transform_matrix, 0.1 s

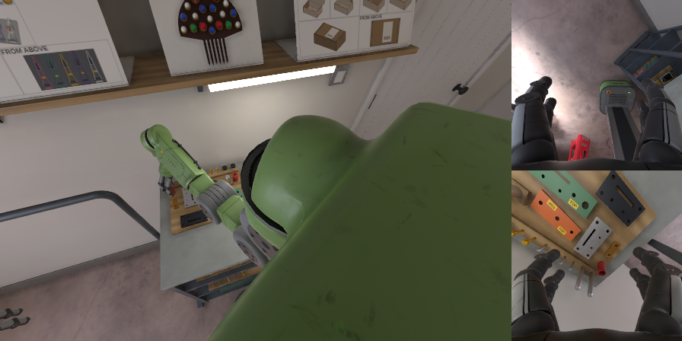R 592 -323 983, 4 0 -100, 2 100 0, 107, tips 18 -61 147, 18 62 147, -18 62 147, -18 -62 147. L 595 283 1053, 0 0 -100, 0 -100 0, 126, tips 18 74 147, 18 -74 147, -18 -74 147, -18 74 147. Base. Head -61 51. Camera 71 -67 1649, 30 -55 -78, -88 -48 0
right matrix: -0.999 0.023 0.036 0.592 0.023 1.000 0.001 -0.323 -0.036 0.001 -0.999 0.983; gripper: 0.107; thumb: 0.018 -0.061 0.147; index: 0.018 0.062 0.147; middle: -0.018 0.062 0.147; ring: -0.018 -0.062 0.147
left matrix: 1.000 0.000 -0.001 0.595 0.000 -1.000 0.000 0.283 -0.001 0.000 -1.000 1.053; gripper: 0.126; thumb: 0.018 0.074 0.147; index: 0.018 -0.074 0.147; middle: -0.018 -0.074 0.147; ring: -0.018 0.074 0.147
base: 0.000 0.000 0.000
head: -1.069 0.888

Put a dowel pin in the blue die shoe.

right matrix: -0.996 0.050 0.077 0.601 0.050 0.999 -0.005 -0.374 -0.077 -0.001 -0.997 0.965; gripper: 0.093; thumb: 0.018 -0.056 0.147; index: 0.018 0.051 0.147; middle: -0.018 0.051 0.147; ring: -0.018 -0.051 0.147
left matrix: 1.000 0.000 -0.002 0.595 0.000 -1.000 0.001 0.283 -0.002 -0.001 -1.000 1.053
